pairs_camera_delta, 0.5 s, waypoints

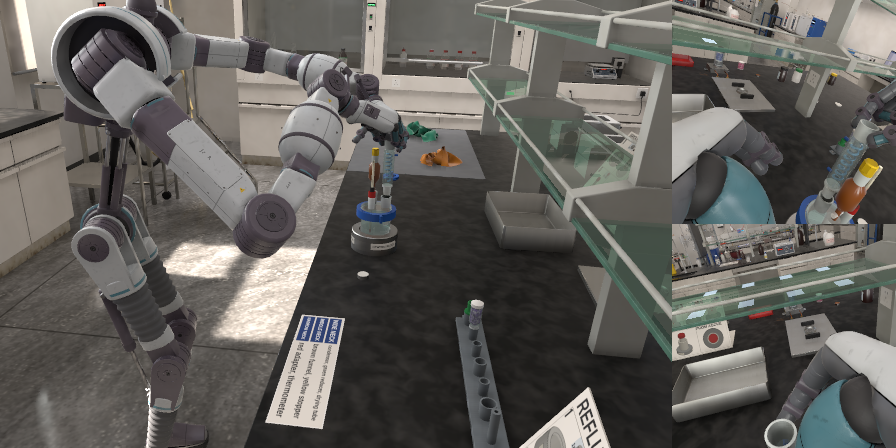R 154 -233 1548, 31 48 82, 87 22 -45, 13, tips 21 33 153, 23 77 155, 9 55 79. L 133 -264 1744, -34 86 -38, -90 -18 39, 119, tips 21 14 152, 30 -130 154, 6 -130 154. Base. Camera 1512, 3 -92 -39

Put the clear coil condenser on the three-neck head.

R: position x=+0 y=+12 z=+5 grip=-13 thumb thumb_x=+1 thumb_y=+14 thumb_z=-3 index index_x=+2 index_y=-13 index_z=-4 middle middle_x=+0 middle_y=+0 middle_z=+0 | L: position x=+0 y=+0 z=+0 thumb thumb_x=+0 thumb_y=+0 thumb_z=+0 index index_x=+0 index_y=+0 index_z=+0 middle middle_x=+0 middle_y=+0 middle_z=+0
